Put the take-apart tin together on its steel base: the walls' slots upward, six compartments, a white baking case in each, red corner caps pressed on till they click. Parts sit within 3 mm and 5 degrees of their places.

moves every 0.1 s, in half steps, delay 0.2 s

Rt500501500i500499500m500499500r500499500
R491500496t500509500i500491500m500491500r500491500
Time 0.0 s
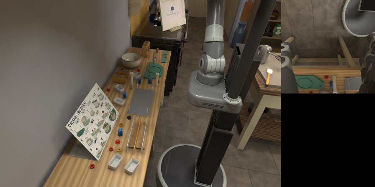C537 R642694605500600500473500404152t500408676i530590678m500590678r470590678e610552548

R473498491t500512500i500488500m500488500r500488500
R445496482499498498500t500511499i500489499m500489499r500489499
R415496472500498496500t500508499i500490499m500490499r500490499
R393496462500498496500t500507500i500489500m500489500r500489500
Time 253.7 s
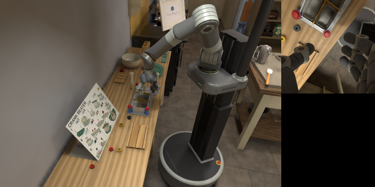C537 R518701518501600510594496534060t500457676i530540678m500540678r470540678e575564469

hold
hold
hold
hold
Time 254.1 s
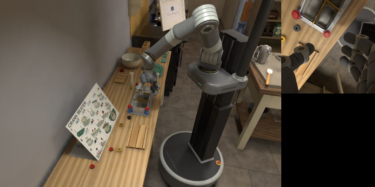C537 R518701518501600510594496534060t500457676i530540678m500540678r470540678e575564469

done
